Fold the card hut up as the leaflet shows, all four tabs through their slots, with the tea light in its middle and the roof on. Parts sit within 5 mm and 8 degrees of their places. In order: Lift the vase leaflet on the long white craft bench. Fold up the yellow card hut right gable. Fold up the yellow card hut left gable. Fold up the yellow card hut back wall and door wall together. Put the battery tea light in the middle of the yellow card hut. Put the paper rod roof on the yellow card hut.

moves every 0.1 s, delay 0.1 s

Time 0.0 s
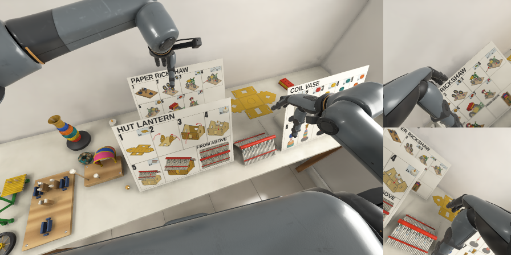C556 R581613337500600500477500597096t517487622i529606624m506607625r482607621e618577229 L480592371500600500523500403096t517513622i529394623m506393625r482393621e412539296 E488556

hold
E492499
E470496
E439491
E407486
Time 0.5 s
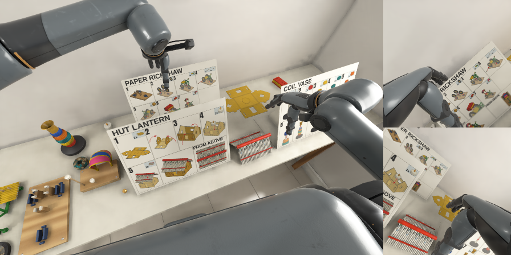C555 R570613344500600500467500594096t517487622i529606624m506607625r482607621e618578242 L465592368500600500533500406096t517513622i529394623m506393625r482393621e405540285 E481556

E379482
E360479
E352477
E356478
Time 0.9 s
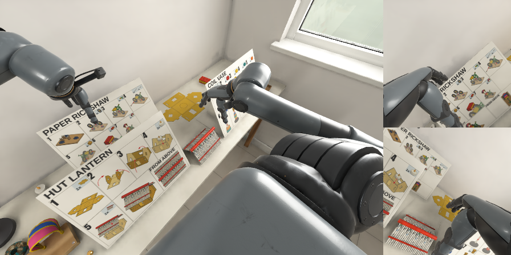C550 R499614363500600500421500562096t517487622i529606624m506607625r482607621e595579302 L398593327500600500579500438096t517513622i529394623m506393625r482393621e393541225 E449551

E370480
E395484
E428489
hold
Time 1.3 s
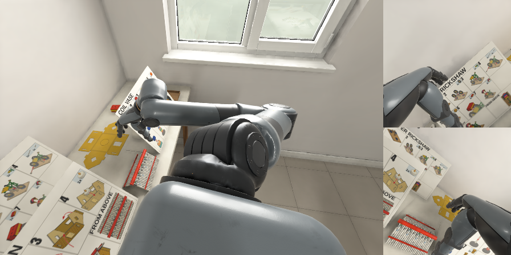C546 R437616345500600500401500517096t517487622i529606624m506607625r482607621e550580338 L366595266500600501599500483096t517513622i529394623m506393625r482393621e409543173 E420546

hold
hold
hold
hold
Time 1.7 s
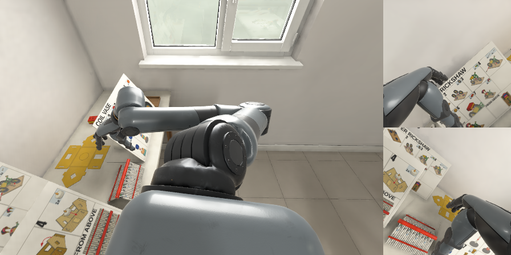C546 R431616341500600500401500511096t517487622i529606624m506607625r482607621e544581340 L364595258500600501599500489096t517513622i529394623m506393625r482393621e413543168 E417546

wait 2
B500500499
B500500494
B500500486
B500500477
R501500501e501495502 B500500469
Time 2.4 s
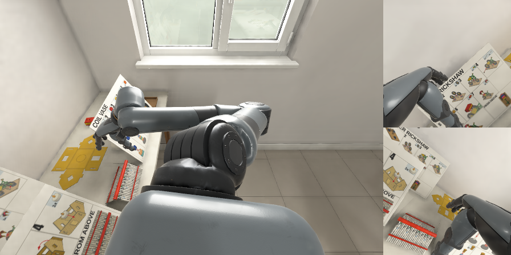C545 R431616342500600501401500511096t517487622i529606623m506607625r482607621e544581341 L364595258500600501599500489096t517513622i529394623m506393625r482393621e413543168 E417546

Re502494502 L501500502 B500500463
R501500501 B500500456
B500500451
Re501496501 B500500445
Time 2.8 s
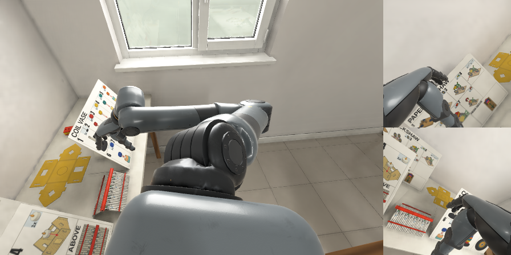C546 R431616342500600500401500511096t517487622i529606623m506607625r482607621e545579341 L364595258500600501599500489096t517513622i529394623m506393625r482393621e413543168 E417546

R501500500 B500500439
B500500433
L501500501 B500500430
Re501496502 B500500426
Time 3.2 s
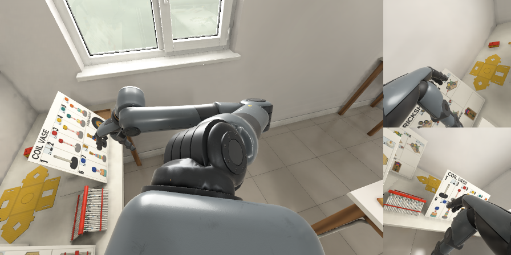C546 R431616342500600500401500511096t517487622i529606623m506607625r482607621e542578342 L364595258500600500599500489096t517513622i529394623m506393625r482393621e415543165 E417546

L500499501 B500500422
B500500419
B500500418
B500500417
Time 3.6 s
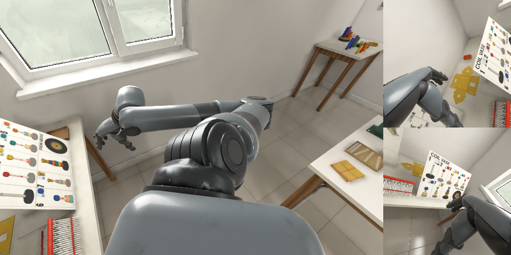C546 R431616342500600500401500511096t517487622i529606623m506607625r482607621e545577342 L364595258500600500599500489096t517513622i529394623m506393625r482393621e413543168 E417546

B500500416
B500500416
R501500500 B500500417
B500500419
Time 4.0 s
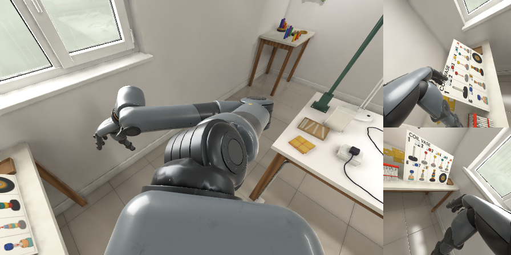C546 R431616342500600500401500511096t517487622i529606623m506607625r482607621e545577342 L364595258500600500599500489096t517513622i529394623m506393625r482393621e413543168 E417546

B500500422
B500500425
B500500429
B500500434
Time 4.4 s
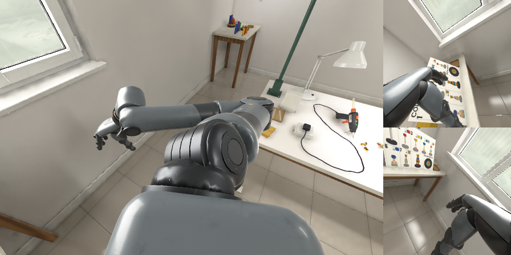C546 R431616342500600500401500511096t517487622i529606623m506607625r482607621e545577341 L364595258500600500599500489096t517513622i529394623m506393625r482393621e413543168 E417546

B500500439
R499499499 B500500444
L500500499 B500500450
L500500498 B500500457
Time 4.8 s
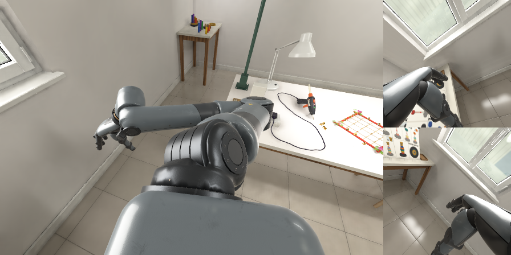C546 R431616342500600500401500511096t517487622i529606623m506607625r482607621e543577342 L364595258500600500599500489096t517513622i529394623m506393625r482393621e414543167 E417546

Re499505498 B500500464
B500500471
B500500478
R500500499e499503499 L500500499 B500500485
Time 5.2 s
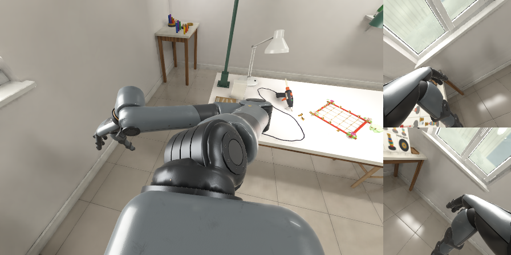C546 R431616342500600500401500511096t517487622i529606623m506607625r482607621e545578341 L364595258500600500599500489096t517513622i529394623m506393625r482393621e413543168 E417546

R499500499e498509497 B500500493
B506500494
B518500486
B533499473
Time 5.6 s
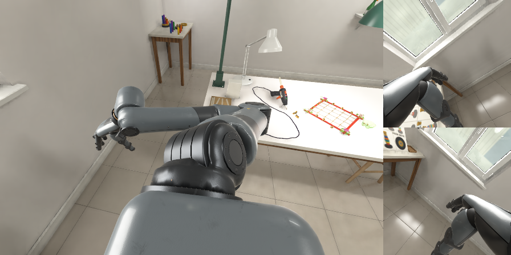C545 R430615342499600501401499511096t517487622i529606623m506607625r482607621e542581341 L364594258499600501599501489096t517513622i529394623m506393625r482393621e411543168 E417546

Re501493503 B545498462
R495503503 B553498457
L497502503 B555498457
B551498460
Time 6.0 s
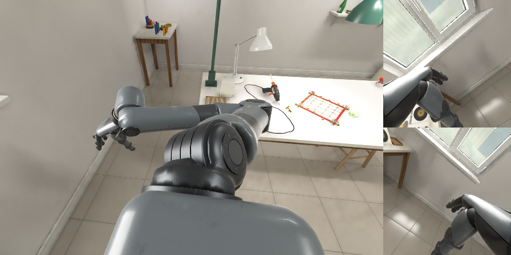C546 R431616342500600500401500511096t517487622i529606623m506607625r482607621e546579341 L364595258500600500599500489096t517513622i529394623m506393625r482393621e414543168 E417546

B542499466
B529499478
B512500490
R503498498e497507498 L504498497
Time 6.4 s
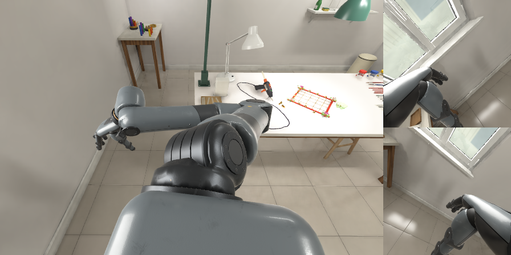C546 R432616342501600500401501511096t517487622i529606623m506607625r482607621e547579340 L365596258501600500599499489096t517513622i529394623m506393625r482393621e415543168 E417546

hold
hold
hold
hold
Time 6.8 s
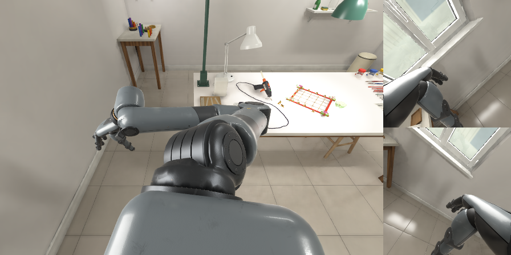C545 R431616342500600501401500511096t517487622i529606623m506607625r482607621e544581341 L364595258500600501599500489096t517513622i529394623m506393625r482393621e413543168 E417546

hold
hold
R502499499
hold
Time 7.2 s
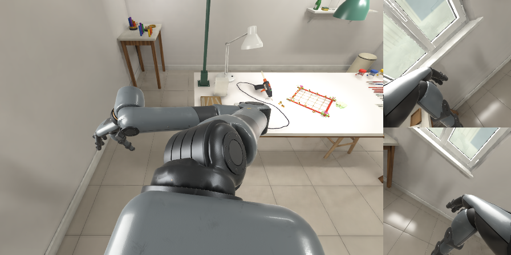C545 R431616342500600500401500511096t517487622i529606623m506607625r482607621e544581341 L364595258500600501599500489096t517513622i529394623m506393625r482393621e413543168 E417546

hold
E510501
E530501
E557502
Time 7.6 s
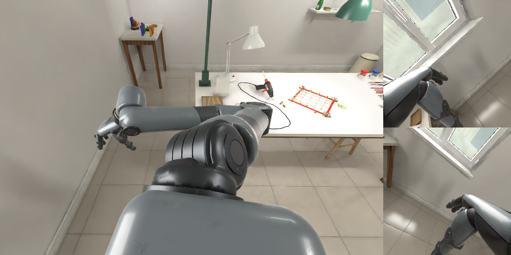C546 R439616346500600500402500518096t517487622i529606623m506607625r482607621e552581337 L366595267500600500598500482096t517513622i529394623m506393625r482393621e409543174 E421546

E586502
E612503
E635503
E652504
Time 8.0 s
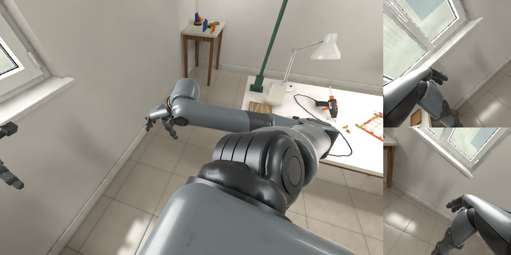C546 R500616362500600500422500562096t517487622i529606623m506607625r482607621e596580301 L399595327500600500578500438096t517513622i529394623m506393625r482393621e393542225 E449547

E663504
E668504
E667504
E661504
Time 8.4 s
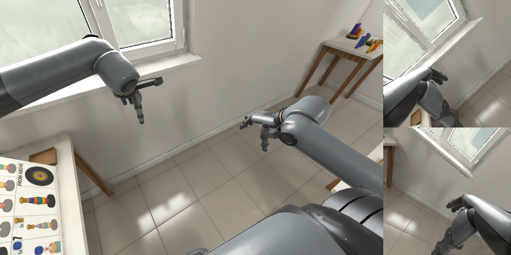C547 R578615336500600500475500597096t517487622i529606623m506607625r482607621e618580230 L476594369500600500526500403096t517513622i529394623m506393625r482393621e410542291 E486548

E647504
E627504
E602503
E574502
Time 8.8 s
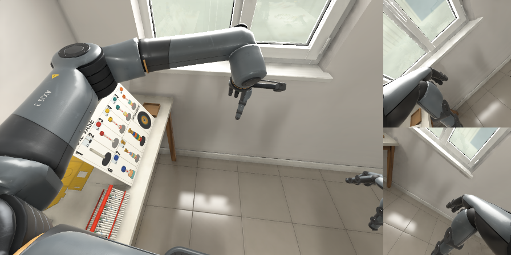C548 R625615270500600500537500593096t517487622i529606623m506607625r482607621e594580161 L562594357501600500463500407096t517513622i529394623m506393625r482393621e463542333 E522549

E544501
hold
hold
hold
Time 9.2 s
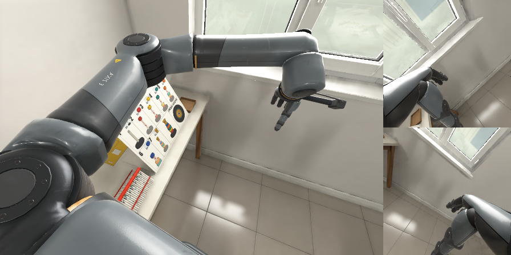C548 R629615257500600500547500588096t517487622i529606623m506607625r482607621e586580152 L575594349500600500453500411096t517513622i529394623m506393625r482393621e474542337 E528549

hold
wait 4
L501500498498499498500
L503500495496498496500
L504500492494497495500e500497500
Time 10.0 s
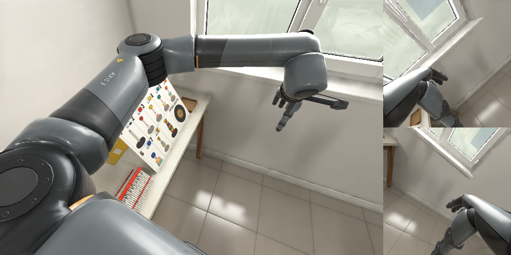C548 R629615256500600500547500588096t517487622i529606623m506607625r482607621e586580151 L576594349503600498454499411096t517513622i529394623m506393625r482393621e474542337 E529549

L505500489493496493500e499495500
L507499487490494491500e497499501
L508498484487493489500e496499501
L509497483485491488500e495498501
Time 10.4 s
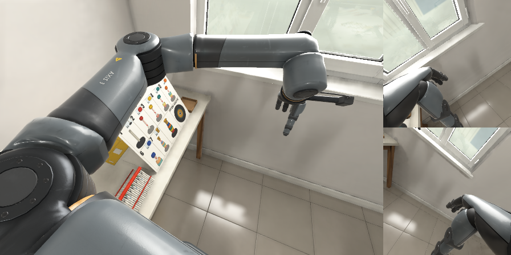C548 R629616256500600500547500588096t517487622i529606623m506607625r482607621e586580151 L580594342518597483461491408096t517513622i529394623m506393625r482393621e472542337 E529549

L510495481483489487500e494499501
L511492478480488486500e494497501
L511491477477486485500e493498501
L512486478474484485500e492497501
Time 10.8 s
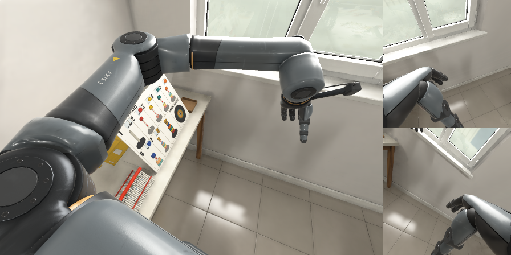C548 R629616256500600500547500588096t517487622i529606623m506607625r482607621e586580151 L585591333538585465473474407096t517513622i529394623m506393625r482393621e470541338 E529549

L511484478471482485500e492497501
L511481479468480485500e491496501
L511478482465478486500e491497501
L510475485462476487500e491498501
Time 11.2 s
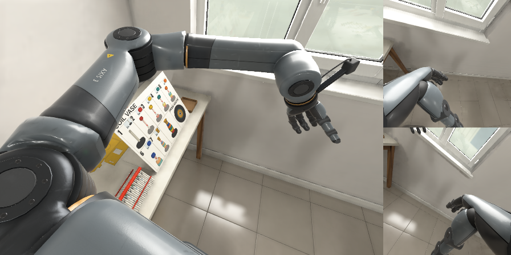C548 R629615256500600500547500588096t517487622i529606623m506607625r482607621e586580151 L591582323568552448488439422096t517513622i529394623m506393625r482393621e467538338 E529549

L509473490459474488500e489496501
L508472495456473489500e489496501
L506471501453472490500e491495500
L504472507451472491500e490495500
